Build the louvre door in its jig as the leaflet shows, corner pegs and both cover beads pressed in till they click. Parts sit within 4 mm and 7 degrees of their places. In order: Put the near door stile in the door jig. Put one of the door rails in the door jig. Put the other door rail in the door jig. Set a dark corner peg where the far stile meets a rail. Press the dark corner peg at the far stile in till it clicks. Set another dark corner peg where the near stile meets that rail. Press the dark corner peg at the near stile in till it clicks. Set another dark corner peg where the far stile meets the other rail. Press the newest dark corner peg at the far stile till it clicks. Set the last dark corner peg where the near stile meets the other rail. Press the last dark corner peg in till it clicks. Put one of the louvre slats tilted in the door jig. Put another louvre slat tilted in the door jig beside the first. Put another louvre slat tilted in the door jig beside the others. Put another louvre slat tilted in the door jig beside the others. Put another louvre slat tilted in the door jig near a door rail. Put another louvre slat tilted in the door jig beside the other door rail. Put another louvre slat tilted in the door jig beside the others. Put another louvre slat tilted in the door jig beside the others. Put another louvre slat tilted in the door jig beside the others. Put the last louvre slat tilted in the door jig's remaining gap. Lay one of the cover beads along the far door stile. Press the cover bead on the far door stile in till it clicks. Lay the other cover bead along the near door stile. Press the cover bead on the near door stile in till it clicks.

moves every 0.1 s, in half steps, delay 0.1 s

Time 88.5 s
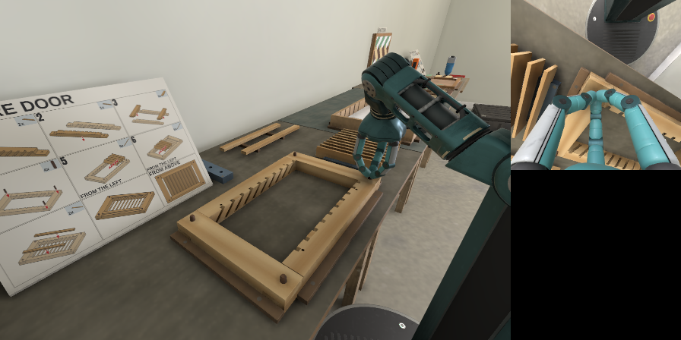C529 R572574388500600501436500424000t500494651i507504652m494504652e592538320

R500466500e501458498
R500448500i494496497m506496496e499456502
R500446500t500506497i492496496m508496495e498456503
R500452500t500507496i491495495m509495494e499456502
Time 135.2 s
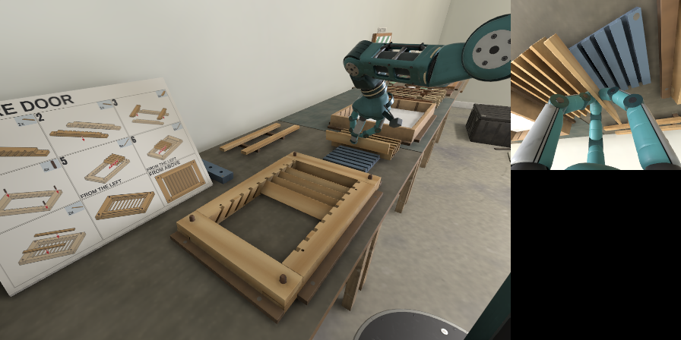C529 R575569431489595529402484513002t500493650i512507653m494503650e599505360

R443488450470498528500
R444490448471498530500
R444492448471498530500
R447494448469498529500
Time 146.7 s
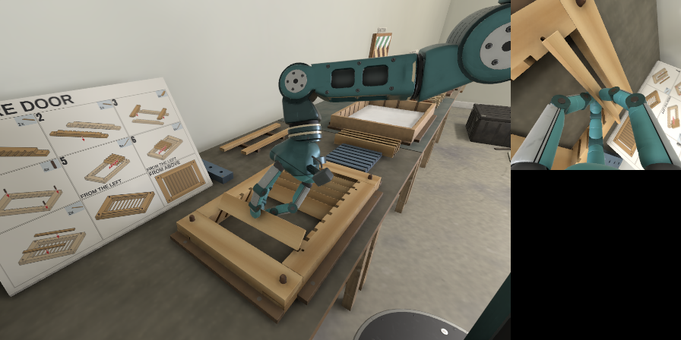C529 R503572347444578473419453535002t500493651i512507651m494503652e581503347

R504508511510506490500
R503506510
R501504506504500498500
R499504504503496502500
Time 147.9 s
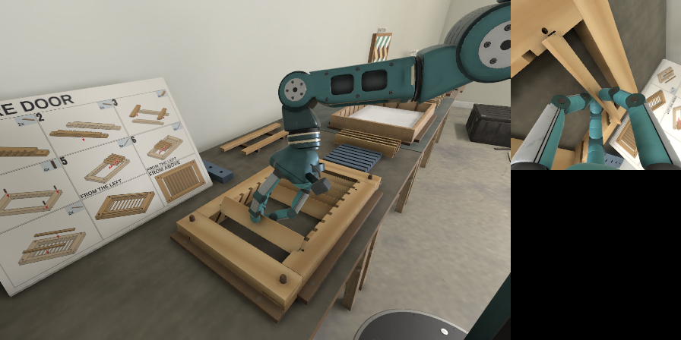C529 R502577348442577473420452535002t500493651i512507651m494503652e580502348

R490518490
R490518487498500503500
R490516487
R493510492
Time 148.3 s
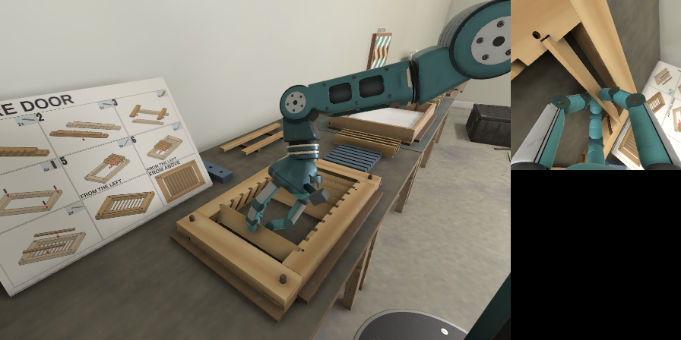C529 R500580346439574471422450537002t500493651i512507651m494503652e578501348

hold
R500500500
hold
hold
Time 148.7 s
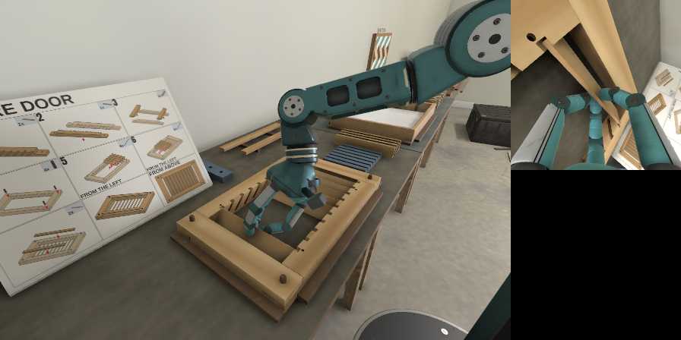C529 R500581345439574471422450537002t500493651i512507651m494503652e577501348

Rt500506496i491495495m510494494
R498498499t500501500i499500500m501500500
R497496498t500499500i501500500m499500500
Rt500499500i501501500m499501500
R497496498t500498499i502501499m499501499
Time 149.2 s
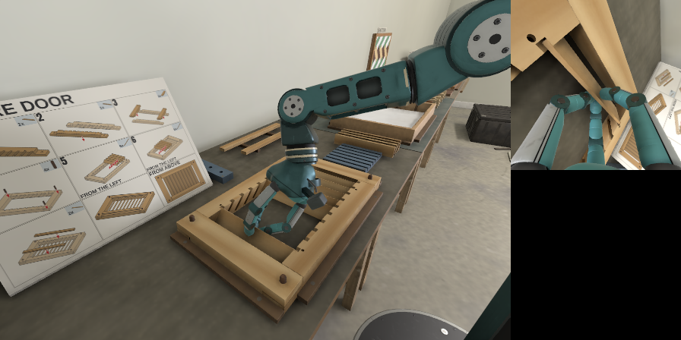C529 R500581345440574471421450537005t500491652i514508652m493504653e577501348

Rt500498499m498501499
Rt500492500i505503500m491505499
Rt500490501i504502501m490505500
Rt500490501i502501501m491505500
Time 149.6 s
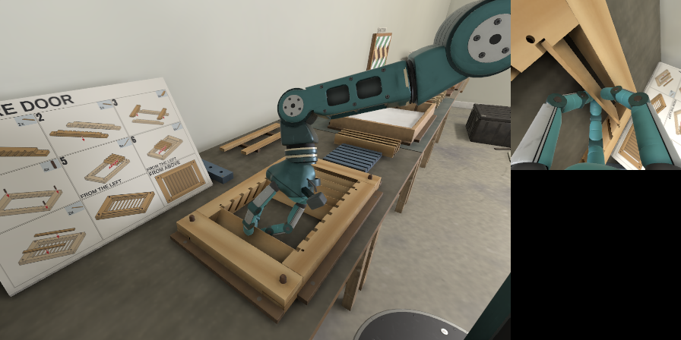C529 R499580345439574471422450537015t500486651i517510651m488507652e577501348

R503494502t500495501i499499501m494503500
R508486509t500499500i500500501m498501500
R518474519t500509497i491495496m511494496
R526458531t500502500i498499500m501499500
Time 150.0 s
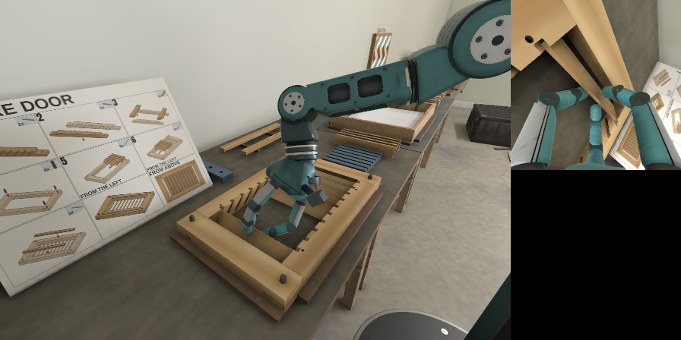C529 R500579345439574471422450537026t500479652i517510653m481511652e578501348

R539458547504500495500t500503499i495497498m503498499
R551472564512498492500t500511495i485491492m513493493
R563486578517498488500t500502499i497498498m503498499
R568492585520500488500t500496502i506503503m496502503
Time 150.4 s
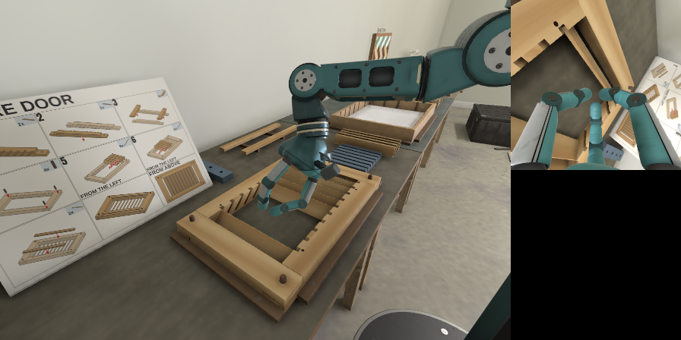C529 R509571357442578475419451533002t500489649i506504648m491505648e587505349

R568492588520500488500t500492504
R570492586521500486500
R571492587521500486500
R572494586521500486500
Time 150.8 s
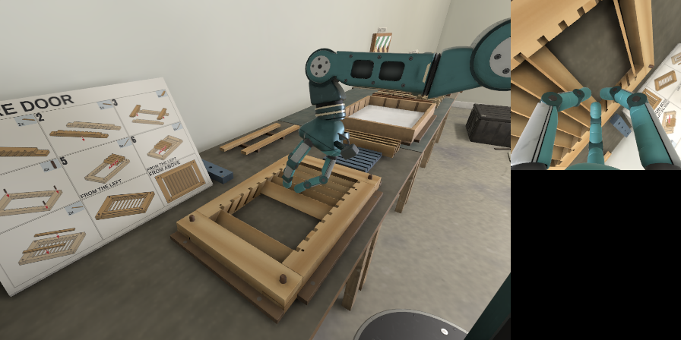C529 R524570375450585486415454527019t500482652i515509652m485509652e593506350

R572494586520500485500
R572494586521500483500
R572492586521500483500
R571492584521500483500
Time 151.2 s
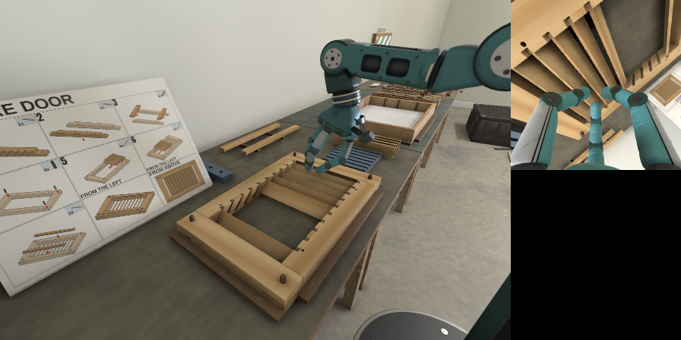C529 R537568390457590497411459521020t500482652i516509652m484509653e595507352

R572490583521502483500
R574488584519502482500
R575488583519500482500
R575488583519500482500
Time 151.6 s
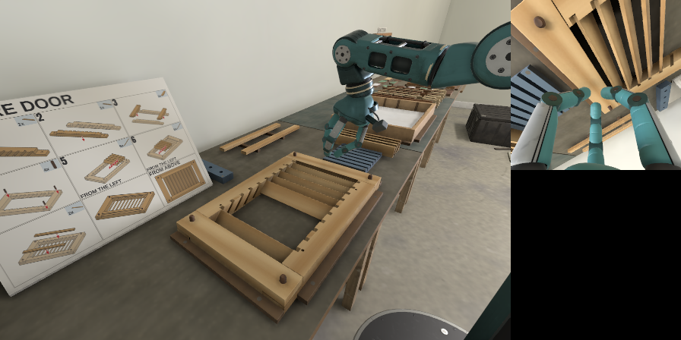C529 R553566408468594509407467517020t500482652i516509652m484509653e598506355

R576492581519502479500
R577498579519502479500
R577504579518502481500
R577514579518500481500
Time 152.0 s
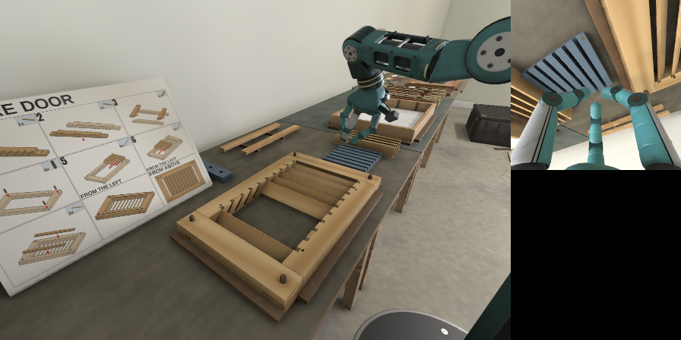C529 R571565427482596523403478514020t500482652i516509652m484509653e599505360

R571524574517500482500
R565532567515502484500
R550532553513502487500
R534526535509500492500
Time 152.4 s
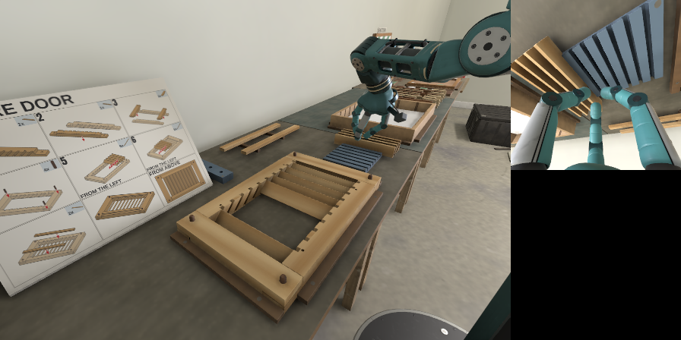C529 R586570441493594533402488513020t500482652i516509652m484509653e600503366

R516516518507500495500
hold
hold
R500500500
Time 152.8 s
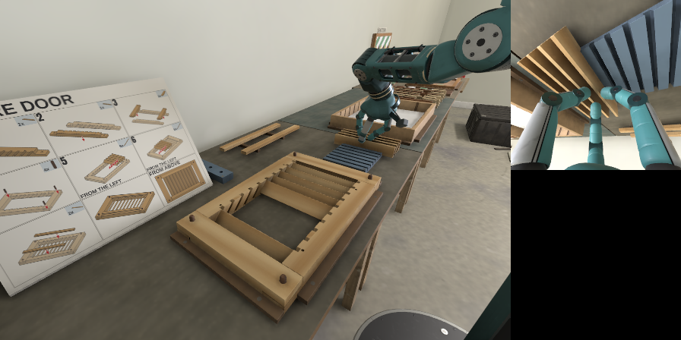C529 R589573445496593536401491513020t500482652i516509652m484509653e600503367

hold
hold
hold
R500508500
R501518498t500503500i498499500m503498500
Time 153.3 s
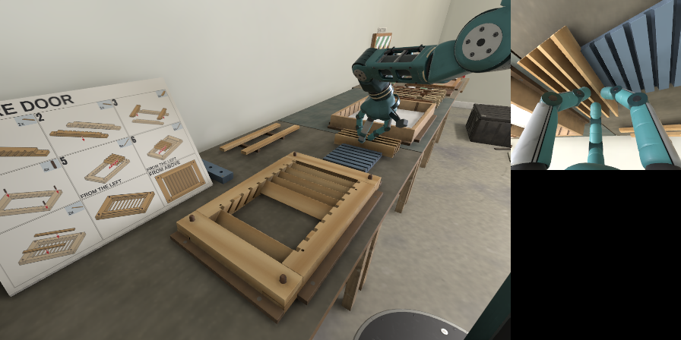C529 R589573445496593536401491513020t500482652i516509652m484509653e600503368

R501522498t500505500i496498500m505497500
R500520500t500505500i496497500
R500512500t500505500i495497500m505497500
Rt500505500i499500500m505497500
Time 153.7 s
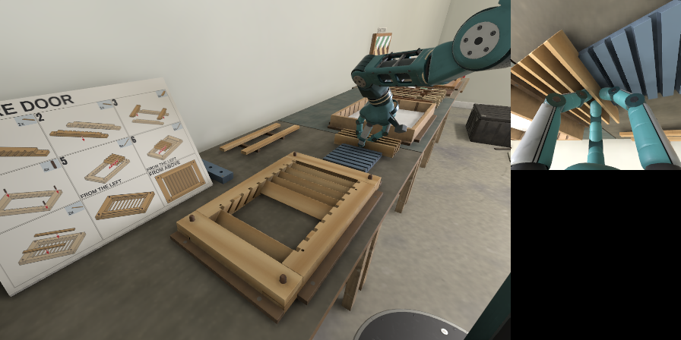C529 R589577445496593536401491513011t500487653i513507653m488507653e600502369

Rt500505500m505497499
Rt500500499m506496499
Rt500503498i494496497m505497497
Rt500508496i487492493m511494493
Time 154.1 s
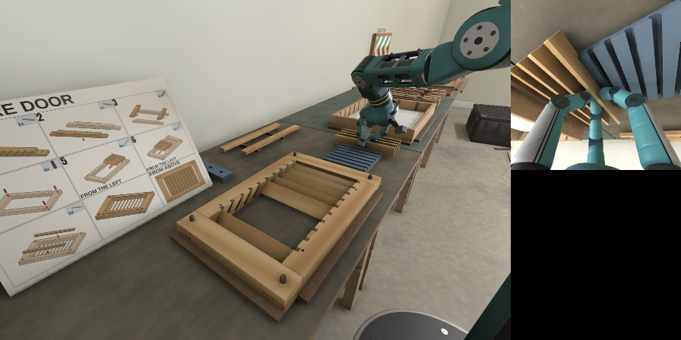C529 R589577445496593536401491513006t500490652i514508653m493504653e600502369

Rt500513493i480488488m517490488
Rt500513493i479488487m518490487
hold
Rt500512493
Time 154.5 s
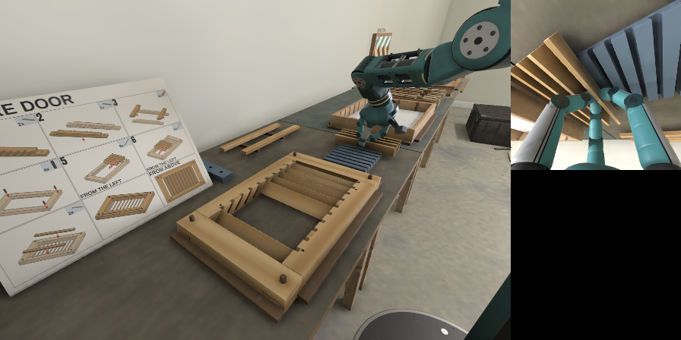C529 R589577445496593536401491513002t500493651i512507653m494503651e600502369

R499498502
R497488500
R492474497
R482462488499498502500
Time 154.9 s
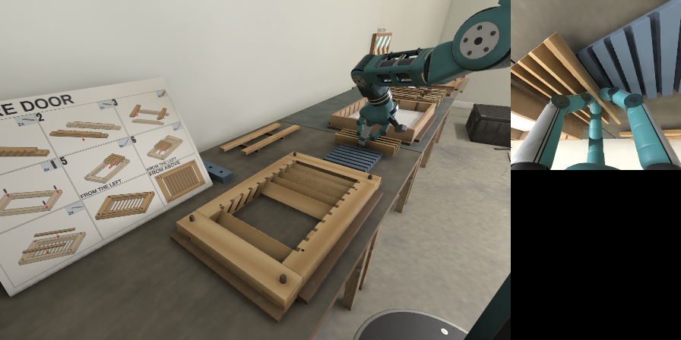C529 R589575445496593536401491513002t500493651i512507653m494503651e600503368

R467460477493498505500
R445468456488498511500
R429480438483498518500
R419486428481498521500
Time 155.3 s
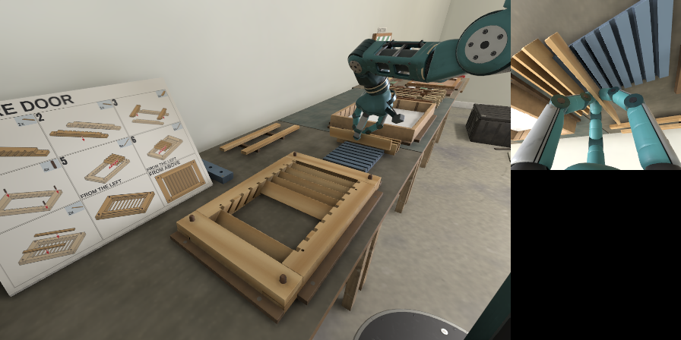C529 R580569438490595531402486512002t500493651i512507653m494503651e599503365

R416486426481498521500
R417488424481498521500
R417490424480498522500
R417492424480498522500
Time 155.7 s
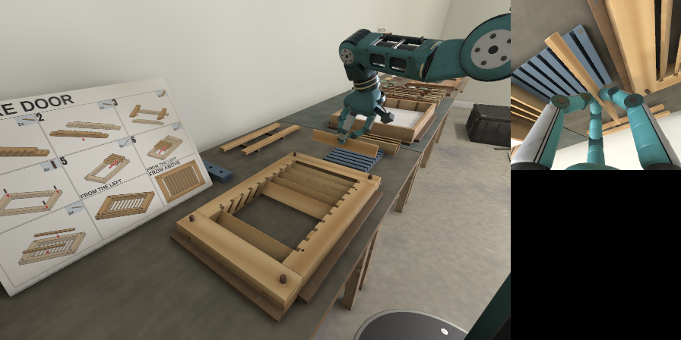C529 R561566421475595517405472514002t500493651i512507653m494503651e597505359

R417496421480496522500
R418500420481498521500
R421502419479498519500
R425504417479498517500
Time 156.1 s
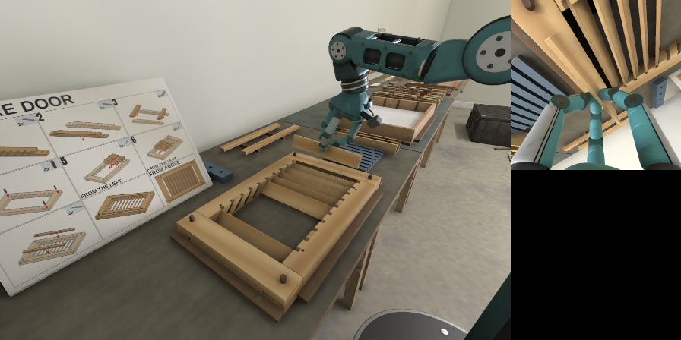C529 R544565404461592504409461517002t500493651i512507653m494503651e595505356

R428504414479500517500
R430502411479502517500
R431502410479502514500
R433500408478500511500
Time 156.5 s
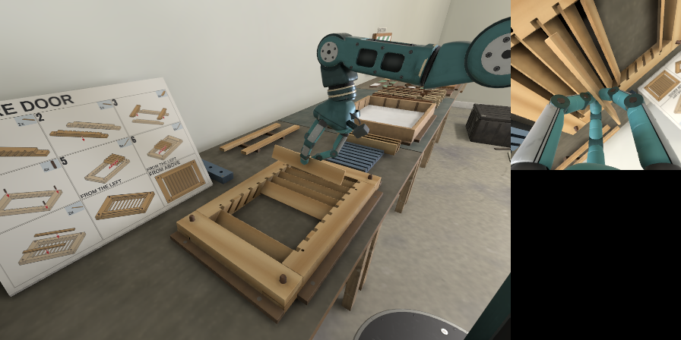C529 R529566386452587492414455523002t500493651i512507653m494503651e593506353

R434500406477500510500
R437506406477502510500
R440512409480502509500
R446522414481500508500
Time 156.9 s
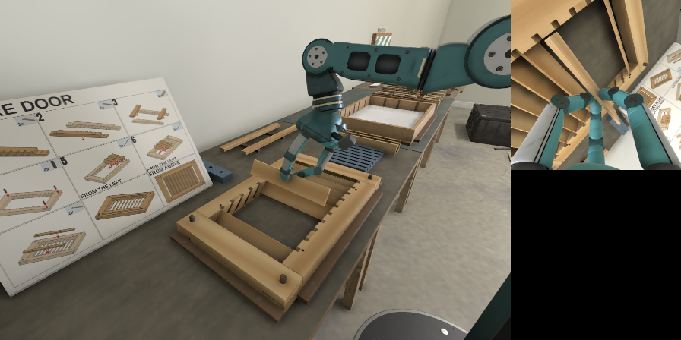C529 R516567366447582480417454531002t500493651i512507653m494503651e589505350

R453526424484500508500
R467524445488502506500
R478518467
R491510485498500503500
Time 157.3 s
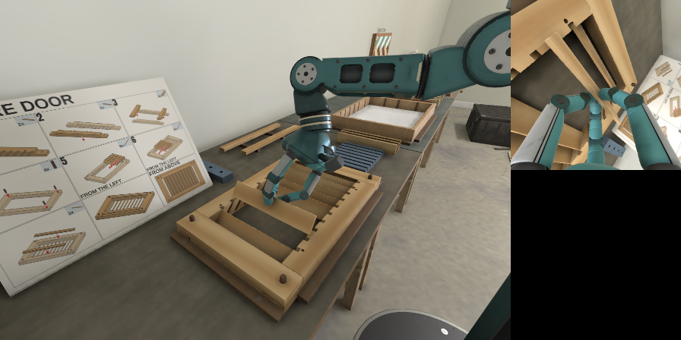C529 R508571354444578473419454535002t500493651i512507653m494503651e585504348

hold
hold
hold
hold
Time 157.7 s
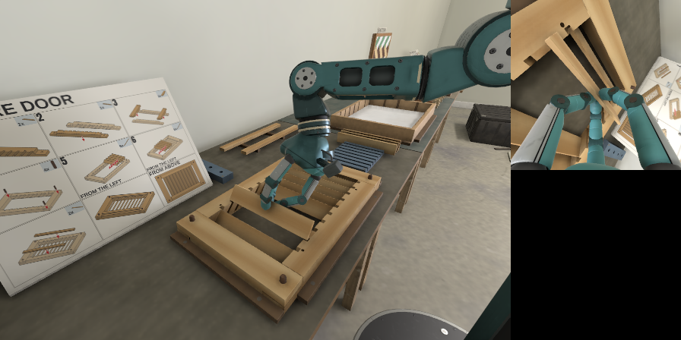C529 R508572353443577473419453535002t500493651i512507653m494503651e585504348

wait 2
R503508505493502502500
R504514511491502505500
R503512512493500505500
R498504509
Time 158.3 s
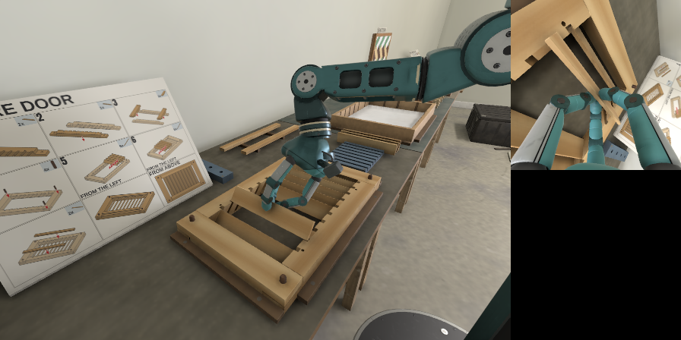C529 R508573355441575470420452538002t500493651i512507653m494503651e585504350

R499502504502496501500
R500504503503496502500
R502506501
R501504498
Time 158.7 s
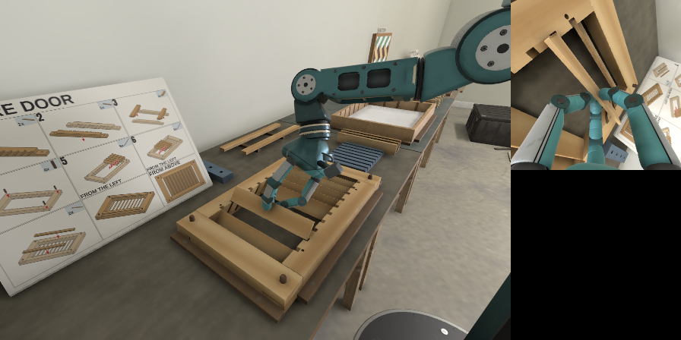C529 R508574355440574469420451535002t500493651i512507653m494503651e585504350

R498506496499500502500
R495510493498500503500
R493514492491500508500
R493518492486500512500
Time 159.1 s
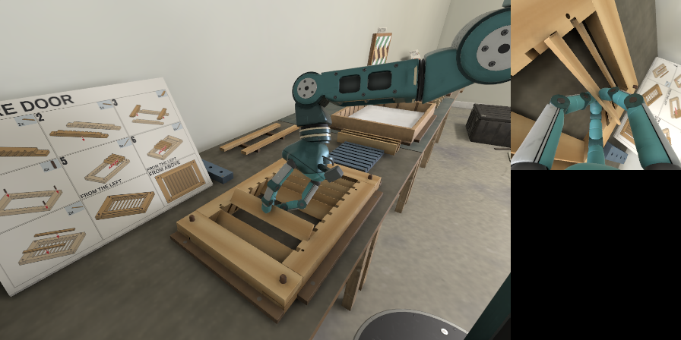C529 R508576354439573468421450536002t500493651i512507653m494503651e584503351

R492520491488500508500
R492518488493500505500
R490518487
R492516488499500502500
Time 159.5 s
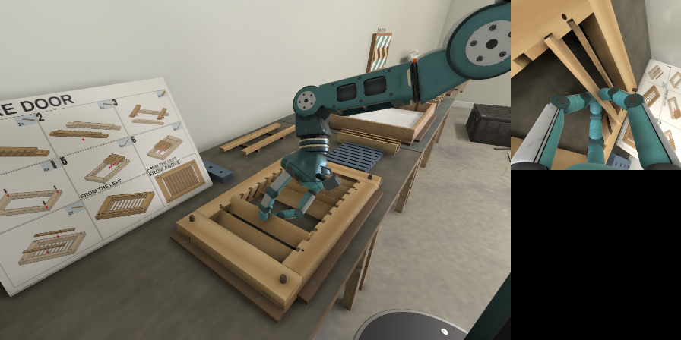C529 R506579352435567463424448540002t500493651i512507653m494503651e581502353

R493510492
hold
hold
hold
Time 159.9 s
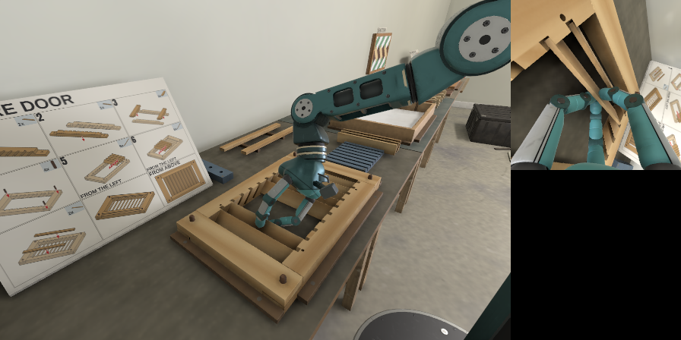C529 R505581351435566463424448540002t500493651i512507653m494503651e580501353

Rt500510495i482489489m514492490
R498498499t500501498i490494494m505497495
R498496496t500492501i500500499m494504500
Rt500489502i504502500m490506502
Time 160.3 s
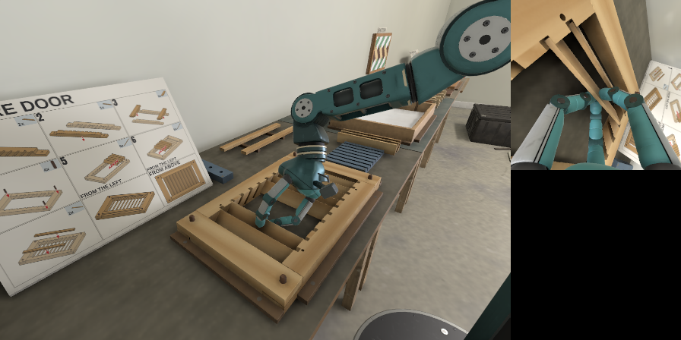C529 R505581351435566463424448540002t500493651i512507653m494503651e580501353

Rt500489502i504502500m490506502
Rt500492501i504502500m491505501
Rt500498500i502501500m496502500
Rt500501500m499500500
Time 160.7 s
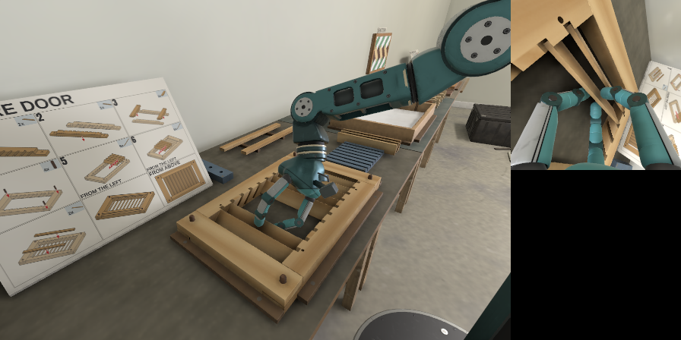C529 R505581350435566463424448540022t500480653i516509652m483510652e580501352

R499498502m502499500
R503490505
R510480513
R521466525
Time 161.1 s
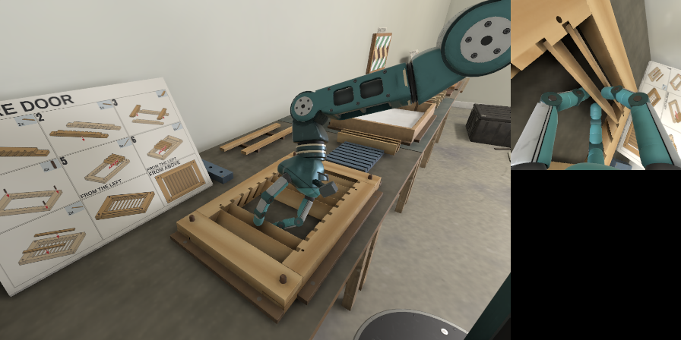C529 R504580351435566463424448540021t500481653i516509652m483510652e581501352

R533454536501500498500
R546460555509500495500
R556474570516500490500
R563482581521500486500
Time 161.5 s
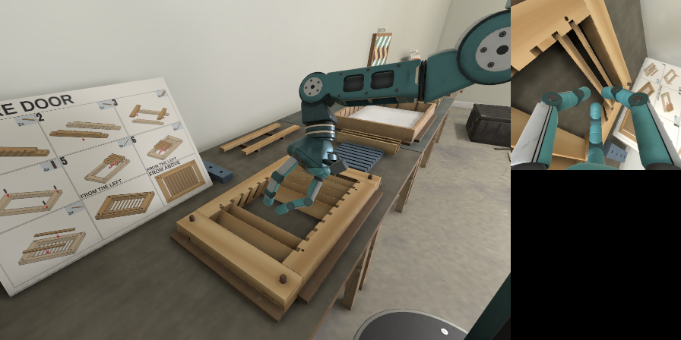C529 R512572360437569466423448538021t500481653i516509652m484509652e589505352

R566486584522500485500
R568490585522500485500
R570492586524500483500
R571492587524500483500
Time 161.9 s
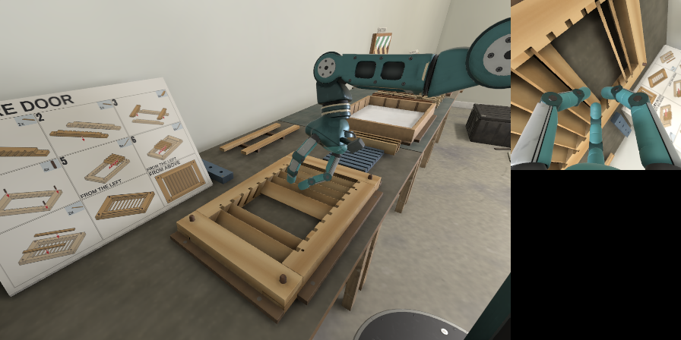C529 R526569378444580477418451530021t500481653i516509652m484509652e594506353

R571494584524500483500
R572494583524500483500
R572494583522500482500
R572492583522502482500
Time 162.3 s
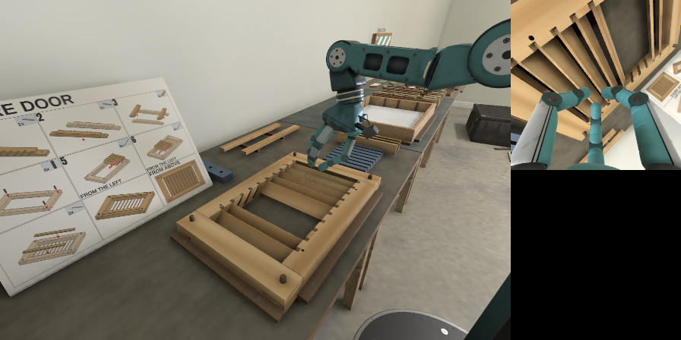C529 R539568393453587489413456523021t500481653i516509652m484509652e596506355

R572492583523502480500
R575490583523502480500
R575490583522500479500
R573490581522500479500
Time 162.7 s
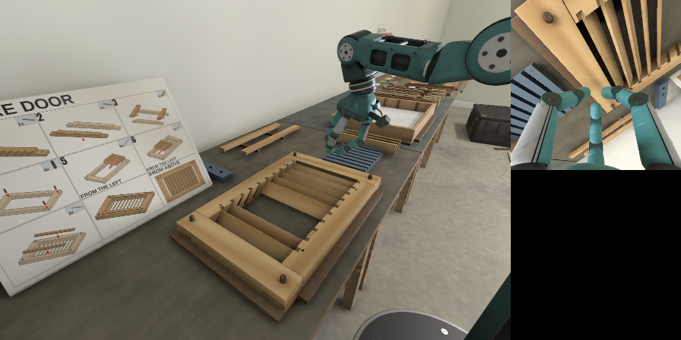C529 R557566412466594505408465518021t500481653i516509652m484509652e598505359

R575494580522502479500
R577498579522502479500
R576502581522502479500
R575510580522502479500
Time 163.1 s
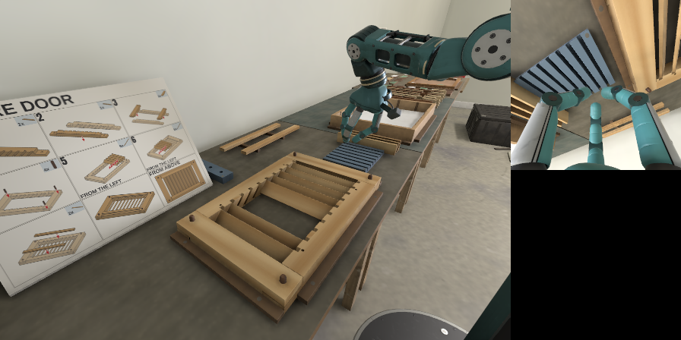C529 R573565429479596519404476514021t500481653i516509652m484509652e600504363

R573520576521502481500
R568530569518502481500
R558534559515500484500
R542530541512500489500
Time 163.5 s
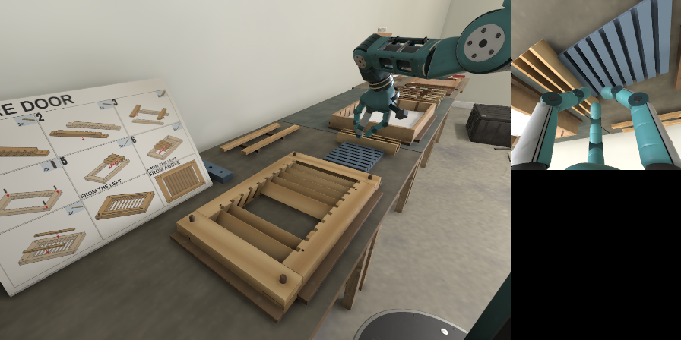C529 R586568443491595530402486513021t500481653i516509652m484509652e600503368

R524520524508500493500
R510510510505500497500
hold
hold
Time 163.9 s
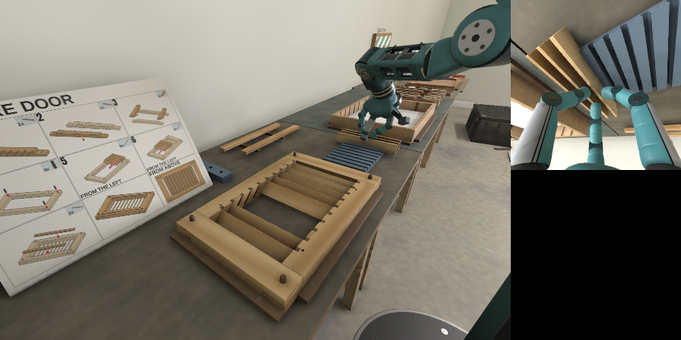C529 R593573449496593536401491513021t500481653i516509652m484509652e601501371

hold
hold
R502510501
R502518501t500503500i498499500m502499500
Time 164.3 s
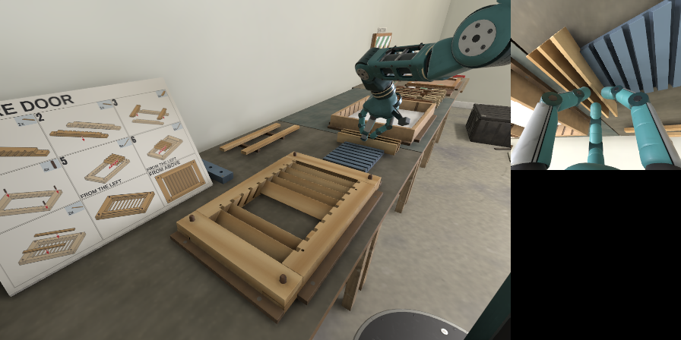C529 R593573449496593536401491512021t500481653i516509652m484509652e600501371

R502520501t500505500i496498500m504498500
R502518501501500498500t500505500
R500512500t500505500i496497500m504498500
R500506500t500505500i496497500m504498500
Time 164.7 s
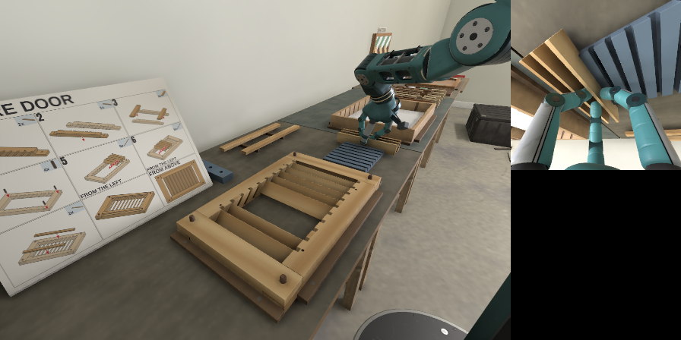C529 R593577449497593536401492512013t500486653i513508653m487507652e600501372

Rt500505500i500500499m505497500
Rt500501500m505497500
R500500500i500500499m506497499
Rm506497499
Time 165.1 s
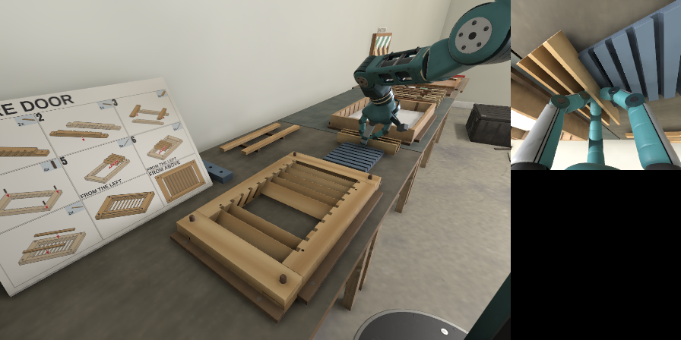C529 R593577449497593536401492512008t500490653i514508652m491505653e600500372

Rt500507497i493496497m507496496
Rt500513494i486492492m513493491
Rt500516491i480488488m518490486
hold
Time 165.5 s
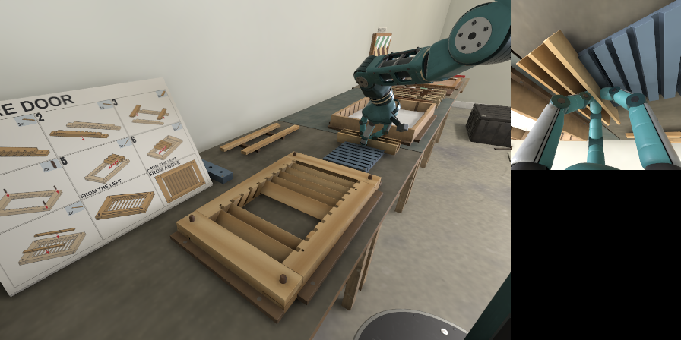C529 R593577449497593536401492512003t500493652i513508652m494504652e600500372

R500498500
R497488500
R492476497
R482464488498500503500
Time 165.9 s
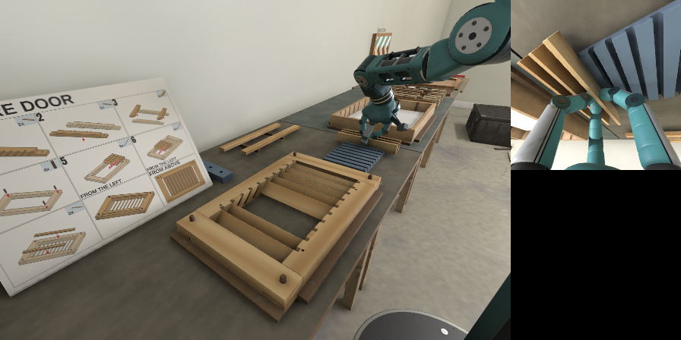C529 R593576449497593536401492512002t500493651i512507652m494503652e600501371

R469460475495500506500
R448466456490500513500
R432480438485498516500
R422488428482498519500
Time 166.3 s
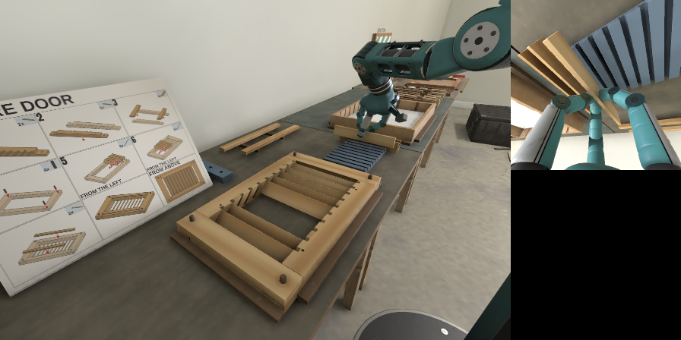C529 R584569442491594532402486513002t500493651i512507652m494503652e599503366

R419488425481498521500
R420490424480498522500
R420490424478498521500
R420492424478498521500
